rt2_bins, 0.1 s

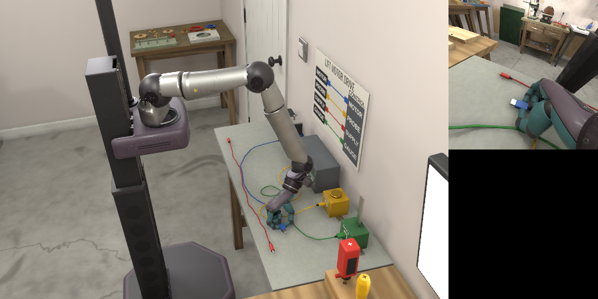R 408 -303 -3, 2 -42 -91, -100 -6 0, 4, tips 18 32 106, 18 59 108, 7 43 72, -10 40 64, -21 39 58. Base. Camera 83 -1287 1044, 12 82 -56, 98 -19 -7

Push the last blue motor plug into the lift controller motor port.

0 128 128 128 128 128 128 255 127 125 130 127 130 130 128 128 127 128 128 126 128 129 127 128 128 128
